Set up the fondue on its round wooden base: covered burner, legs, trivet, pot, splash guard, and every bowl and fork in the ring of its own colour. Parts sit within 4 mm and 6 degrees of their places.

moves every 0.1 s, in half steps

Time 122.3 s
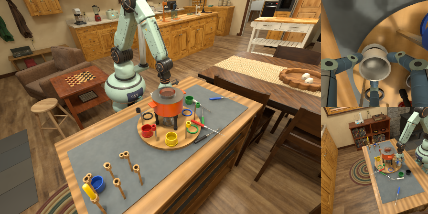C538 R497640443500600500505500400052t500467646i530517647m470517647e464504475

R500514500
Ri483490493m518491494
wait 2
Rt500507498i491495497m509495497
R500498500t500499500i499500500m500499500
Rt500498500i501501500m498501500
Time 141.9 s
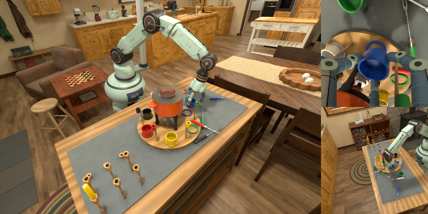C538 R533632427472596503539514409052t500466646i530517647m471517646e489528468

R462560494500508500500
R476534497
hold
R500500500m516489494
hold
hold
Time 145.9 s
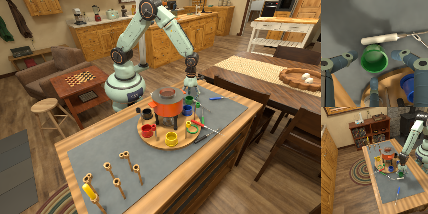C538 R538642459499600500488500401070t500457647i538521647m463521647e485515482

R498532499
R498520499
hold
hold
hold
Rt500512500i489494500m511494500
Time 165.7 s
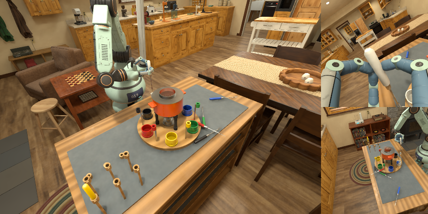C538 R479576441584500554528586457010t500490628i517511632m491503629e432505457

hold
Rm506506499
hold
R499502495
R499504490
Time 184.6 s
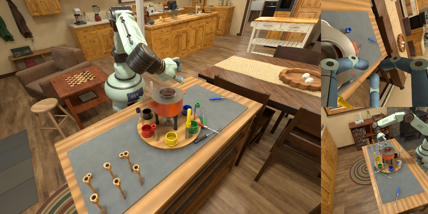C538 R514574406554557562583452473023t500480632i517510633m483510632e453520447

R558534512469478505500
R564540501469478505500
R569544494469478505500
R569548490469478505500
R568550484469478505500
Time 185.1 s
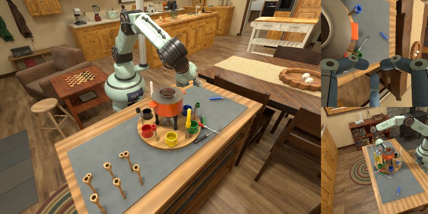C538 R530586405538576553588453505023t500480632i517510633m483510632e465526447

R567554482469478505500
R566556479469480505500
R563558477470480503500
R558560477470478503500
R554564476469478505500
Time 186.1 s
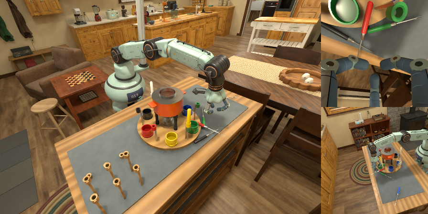C538 R557621392515598513577480561023t500480632i517510633m483510632e488556448

R504578486470480503500
R492578490472480504500
R484568492475484503500
R483556497482488503500
R488532500490494501500
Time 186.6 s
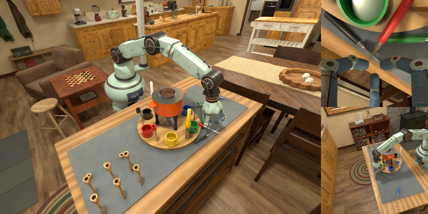C538 R555641389511599492565498576024t500480632i517510633m483510632e490550451

hold
hold
R500500500500500500500
R500502500
R501516498
R503532495501502498500
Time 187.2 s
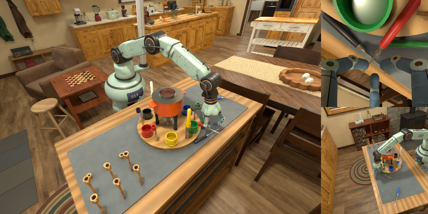C538 R555644389512599491565500576024t500480632i517510633m483510632e490551451

R503538495
R505532496
R503518499
hold
R500500500
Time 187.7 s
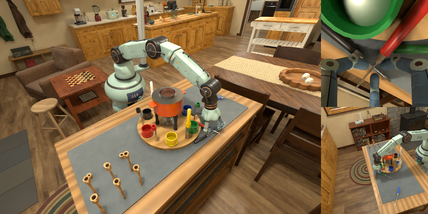C538 R556650388512599491565499576024t500480632i517510633m483510632e491556450

hold
Rt500505500i496498500m504498500
hold
Rt500505500i496497500m504498500
Rt500504500i496497500m504497500
Rt500504500i496497500m504497500
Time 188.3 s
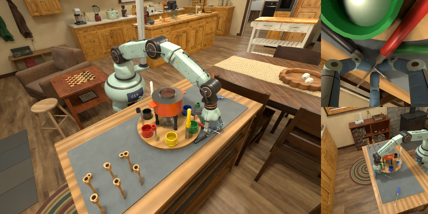C538 R556650388512599491565499576013t500486632i513507633m487508632e491556450

Rt500504500i495498500m504497500
Rt500504500i495498500m504498500
Rt500499500i500500499m504498500
Rm504497500
Rm504497500
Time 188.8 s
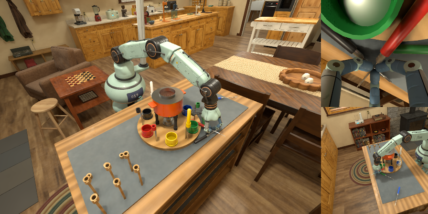C538 R556650388512599491565499576006t500487633i509506632m493505633e491556450

Rt500502499i498498499m501499499
Rt500506497i493496496m505497495
Ri492496496
Rt500503498i496498498m503498497
R500498500
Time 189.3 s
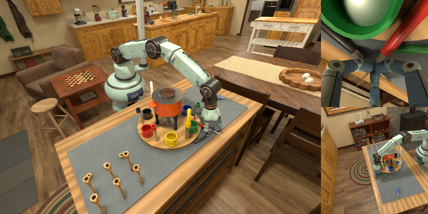C538 R556650388512599491565499576001t500489632i507504631m494504632e491556450

R500494500t500503499
R502490497
R510490492
R514492488
R518494485
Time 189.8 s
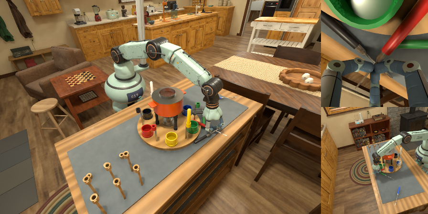C538 R557648387512599491565499576001t500490632i507505631m494504632e491558450

R518494485
R511496490
hold
hold
hold
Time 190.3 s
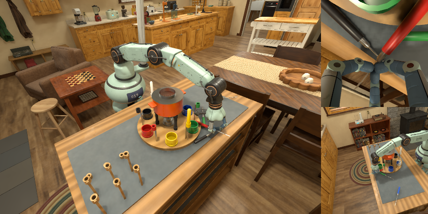C538 R560647384512599491565499576001t500490632i507505632m494504632e492564449

R503494502
R507488504
R507486504
R507488504
R503492502
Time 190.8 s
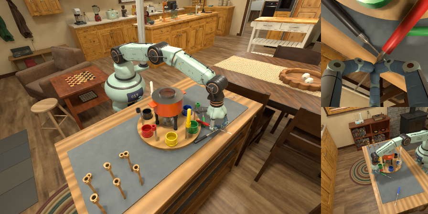C538 R561644385512599491565499576001t500490632i507505632m494504632e493563450

hold
hold
hold
R515488514500506500500
R530476527500512500500
R539472540501518503500
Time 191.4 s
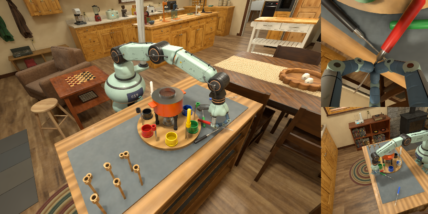C538 R564642388512599491569499573001t500490632i507505632m494504632e494562452

R539476549501524503500
R536492556502526501500
R532504559500526500500
R528520559502524501500
R528524559502524501500
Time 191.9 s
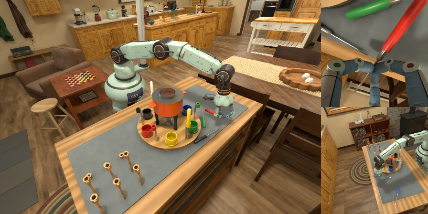C538 R574641402508599489584499555001t500490632i507505632m494504632e500560459

R528526559502524501500
R530526560500524500500
R525528557500524500500
R518530552503522499500
R507530535503516499500
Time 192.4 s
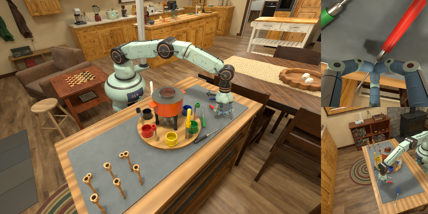C538 R580648418505599488594499535001t500490632i507505632m494504632e505562467

R502528515
R501526503500502500500
R500524500
R500514500t500503498i497497497
Ri496497497m504496496
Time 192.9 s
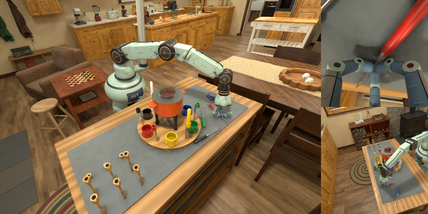C538 R581654420504599488595499532001t500490632i507505631m494505632e506565467

Rt500504498i495496497m505496496
Rt500505497i495496496m506495495
hold
Rt500500499i500499498m500499497
Rt500490500i509505500m490505499
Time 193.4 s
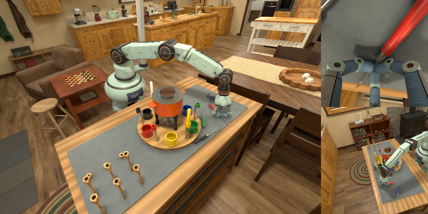C538 R581654420504599488595499532001t500490632i507505631m494504632e506565467

R500498500t500484502i516508501m483509500
R500492500t500484501i515508502m483509501
R498472503t500491500m489506501
R496454511t500497500m495502501
R493456535507500504500
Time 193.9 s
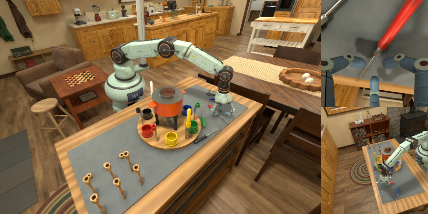C538 R580649421505599488595499532037t500473633i522513633m477514632e505559468

R487476560513502505500
R481488575513502505500
R476492576513502505500
R480504560510500503500
R488516539506500501500
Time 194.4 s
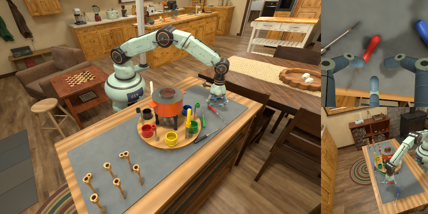C538 R576646439501600498595500531038t500473633i523513633m476513633e504547474

R496516519
R500506504502500501500
hold
hold
R490514489
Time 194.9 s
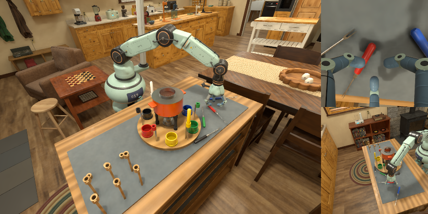C538 R575647441500600500595500531038t500473633i523513633m476513633e504547474

R482526480501498498500
R485536482
R494536494
R500524500
hold
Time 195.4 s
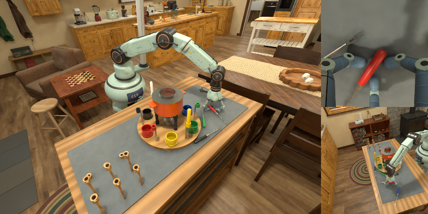C538 R572655438501600501595499531038t500473633i523513633m476513633e504550472

R500500500
hold
Rt500506500i496497500m505498500
hold
Ri496498500m505498500
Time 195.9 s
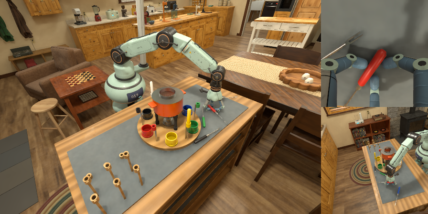C538 R572655438501600500595499531029t500478633i520511633m480512633e504550472

Rt500503500i495498500m504497500
Rt500503500i495498500m504497500
Ri496497500m504497500
Rt500499500i496497500m505497500
Ri496497499m505497499
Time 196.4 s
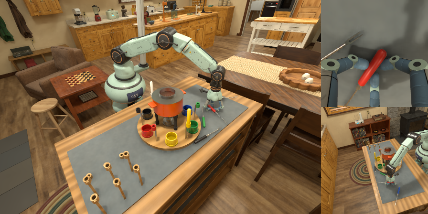C538 R572655438501600500595499531021t500479633i515509633m485509633e504550472

Rt500499499i500499499m505497499
Rm505497499
Rm504497500
Rt500505498i495497498m503497497
Rt500509496i490494495m507495494
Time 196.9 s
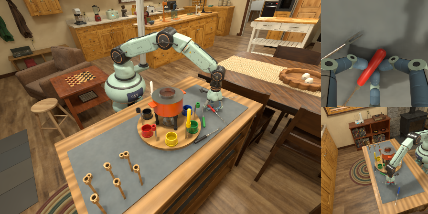C538 R572655438501600500595499531016t500479633i513508632m490507632e504550472

Rt500512493i487493491m510493490
R500496500t500511494i491493493m508493492
R498474499505504499500t500511494i492493494m508493493
R497448498510508494500
R491430492518514490500
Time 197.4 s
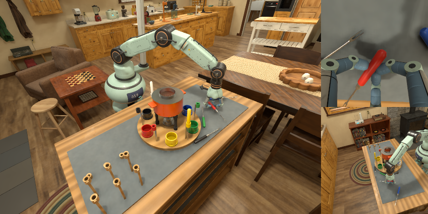C538 R572648438504600505596495527010t500481632i507507629m494507630e502546471

R483424490524520487500
R476418486527524486500
R470416484529524487500
R465414481529524487500
R459414478528522484500
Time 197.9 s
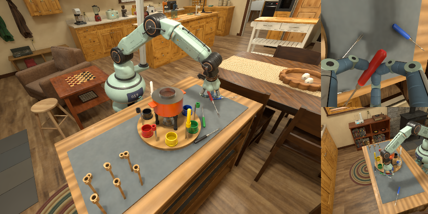C538 R565625435521594527597477502010t500481632i506507630m494507630e490532465

R457412474528522484500
R455414473527522486500
R453412470529524487500
R451412469529524487500
R448414462528522484500
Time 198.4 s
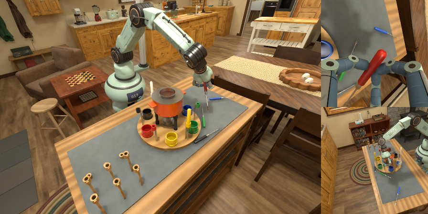C538 R553601427542580543591467474010t500481632i506507630m494507630e475519461

R447414457528522484500
R446418454527522486500
R445420448527522486500
R442428442528522484500
R438434435528522484500
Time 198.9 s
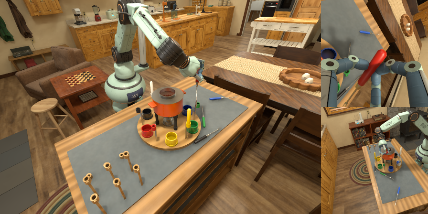C538 R538578414562561549577464447010t500481632i506507629m494507630e461514456

R436442432528522484500
R434452431528524484500
R431466429527524486500
R429476427528522484500
R429486427528522484500
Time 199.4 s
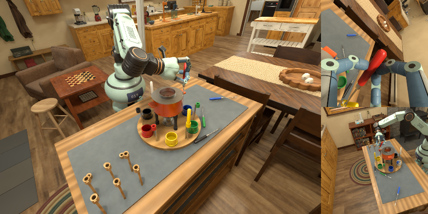C538 R519567395580538547558471424010t500481632i506507629m494507630e450518447

R427494431528524484500
R425502434526524483500
R426508437526522483500
R422514440528522484500
R422520444527524486500
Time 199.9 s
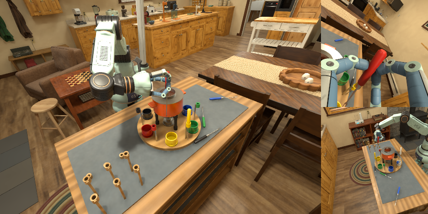C538 R499568377593514535537485408010t500481632i506507629m494507630e438527437

R421530453525524485500
R424536464523520486500
R437538481518514490500
R455534494511510493500
R478520501
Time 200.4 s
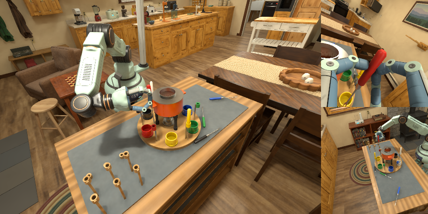C538 R482576370598500522522498402010t500481632i506507629m494507630e428534432

hold
hold
R502500501502500501500
hold
R500500500
hold
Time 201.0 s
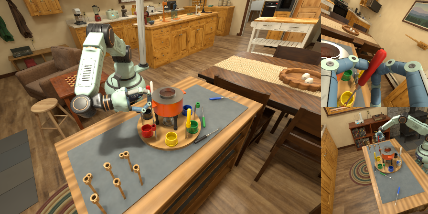C538 R482576370598500522522499402010t500481632i506507629m494507630e428534432

R498506496
R496510495
R497516498
R498518499
R500518500
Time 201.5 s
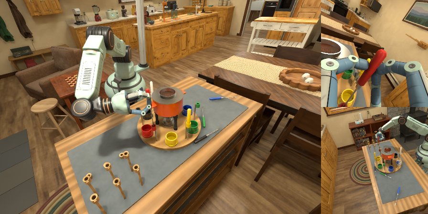C538 R482580370598500522522499402010t500481632i506507629m494507630e427536430

R502516501
R502510501
hold
hold
R504518500498500503500
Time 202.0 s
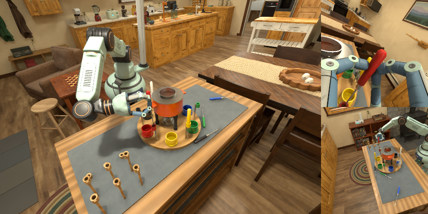C538 R482582370598500522522498402010t500481632i506507629m494507630e428537430

R509540501499500506500
R507562500
R503574499499500502500
R501576498
R500566500
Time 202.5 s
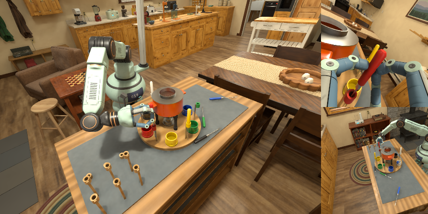C538 R483600369598503522522498402010t500481632i506507629m494507630e428546426

R500552500
R500538500
R500530500
R500526500
R500516500
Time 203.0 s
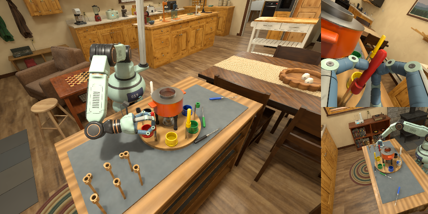C538 R483609369598503522522498402010t500481632i506507630m494507630e428553423

hold
hold
R501500498t500505497i497496497m504496497
Rt500499500i499500500m501500500
Rt500498500i502501500m498501500
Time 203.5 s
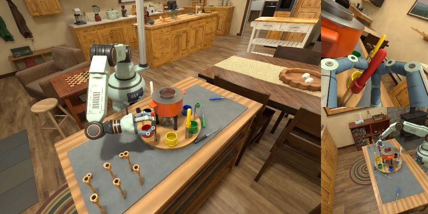C538 R483609369598503522522498402011t500479633i507507630m494507630e428553423

R494500499t500496500i504502500m496502500
R469498493t500491500i512506501m487506501
R445496491498498499500t500489500i514506502m486506502
R443490501491492499500t500496500m488505502
R454480519485484498500t500502500i507502502
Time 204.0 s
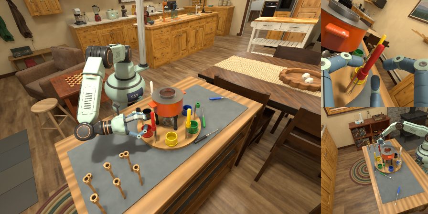C538 R473607369597504525526494404037t500469633i520514631m479513632e423555423

R468468542480478498500
R479462559476474497500i502500501
R489456570474472496500m499500500
R497456575474470496500
R504458579475470499500
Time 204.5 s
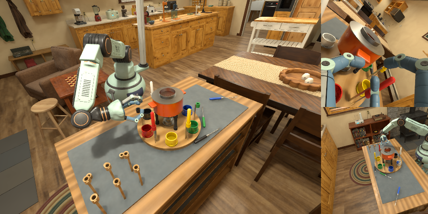C538 R469597387588509546547472416038t500473633i523514633m477514632e423543427

R509458582473470498500
R515460584474470496500
R521462585474470496500
R526466585473470498500
R531470584473470498500
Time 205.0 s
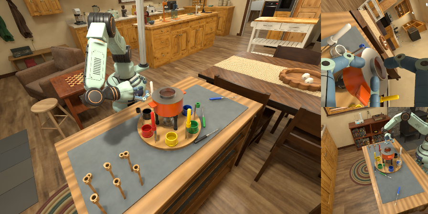C538 R473587410575521563564453440038t500473633i523514633m477514632e430524438

R539478584474470496500
R546484583476472497500
R553490578475472499500
R555494575473472498500
R553500564478476498500
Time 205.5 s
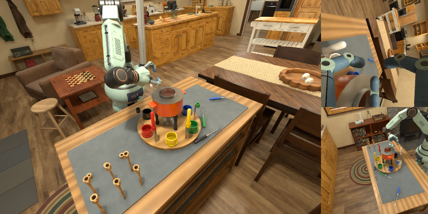C538 R486585431558536573575441470038t500473633i523514633m477514632e441510452

R546504551482480499500
R537506536488484497500
R527504525490490497500
R515502514494494499500
hold
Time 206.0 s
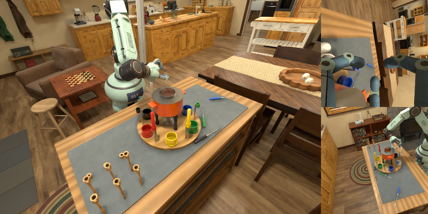C538 R494586439550542575576437484038t500473633i523514633m477514632e446507458

hold
hold
hold
R511502509497496501500
R525506520493492500500
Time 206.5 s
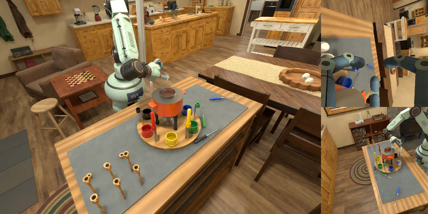C538 R495587440549543576577437487038t500473633i523514633m477514632e447507459

R539510528487488499500
R551514535483484497500
R568520543480478498500
R581526548476476497500
R589530546474474496500
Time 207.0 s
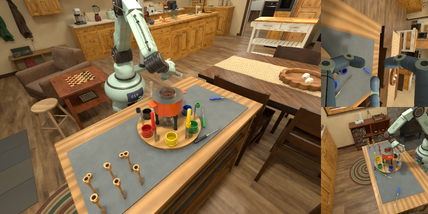C538 R512592451536556575575436513038t500473633i523514633m477514632e455506464

R589532542474474496500
R591536535474474496500
R591538531474474496500
R590538528474474496500
R592538525473474495500
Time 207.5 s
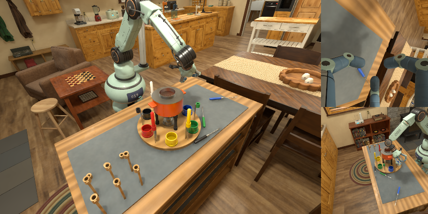C538 R537603460519573566566441547038t500473633i523514633m477514632e470511468

R592540522474474494500
R588540520475474495500
R586542516474474496500
R585542513474474496500
R583544512474474496500
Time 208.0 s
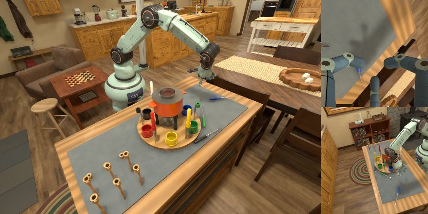C538 R560615464506586550548454574038t500473633i523514633m477514632e487523472

R577544511475476495500
R573546511474474494500
R569548509473474495500
R563550507473474495500
R556552508473474495500
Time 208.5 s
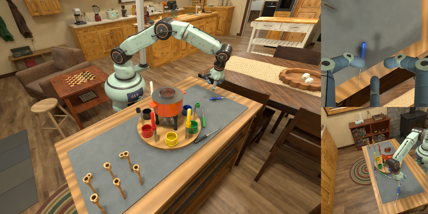C538 R579628465499596528526473593038t500473633i523514633m477514632e502539478

R545552506475474495500
R535554504475474495500
R520556502474474496500
R505556503474474496500
R492550502480480495500
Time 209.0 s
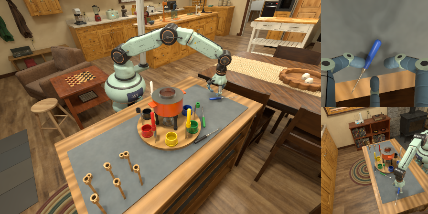C538 R585643466498600506502494600038t500473633i523514633m477514632e509548485

R485540502486486496500
R487522502
hold
R500500500
hold
R500504500
